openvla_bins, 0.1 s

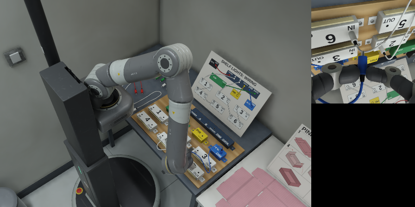R 138 236 1399, 23 4 97, -60 -78 17, 7, tips 0 -17 157, 30 99 175, 0 13 160, -30 95 176. Base. Camera 2187, 0 -64 -76

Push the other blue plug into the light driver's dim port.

138 121 133 122 139 136 0 128 128 128 128 128 128 128 128 128 128 128 128 128 128 128
